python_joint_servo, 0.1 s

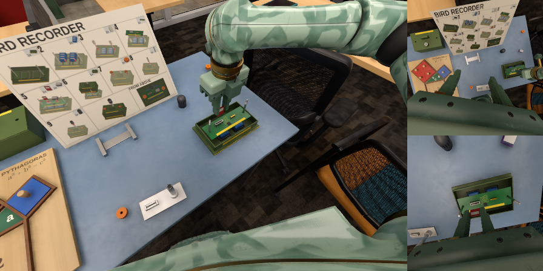R joints 104 37 -93 110 125 -106 -94, 473 -138 117, 0 0 -100, 36 -93 0, 23. L joints 156 45 -96 107 161 -123 -77, 429 196 433, 34 -2 -94, -6 -100 0, 64. Torso joints 247. Base. Camera 173 -16 468, 53 -12 -84, -23 -97 0
right.servo_j([1.824, 0.639, -1.629, 1.917, 2.183, -1.857, -1.644])
right.gripper.move(0.023)
left.servo_j([2.718, 0.780, -1.681, 1.870, 2.811, -2.139, -1.347])
left.gripper.move(0.064)
torso.move(0.247)
base.move(0.000, 0.000, 0.000)

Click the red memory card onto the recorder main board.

right.servo_j([1.806, 0.641, -1.628, 1.914, 2.167, -1.849, -1.658])
right.gripper.move(0.011)
